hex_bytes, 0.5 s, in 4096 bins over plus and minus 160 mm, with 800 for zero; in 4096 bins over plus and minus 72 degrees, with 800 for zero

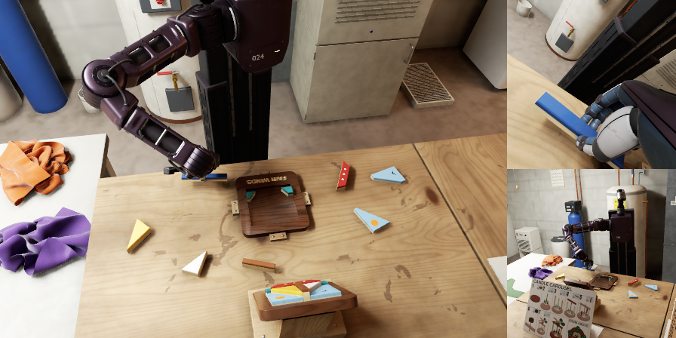R -140 823 643, 0 100 0, 2 0 100, 13, tips 13 26 104, 20 51 105, 6 52 105, -8 34 51, -18 33 46. Base. Camera 874, 0 78 63, 100 0 0

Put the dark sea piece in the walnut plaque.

23B75679D805800760FE580080080080080080080080080080280B7EA7FD80E7EA800800800
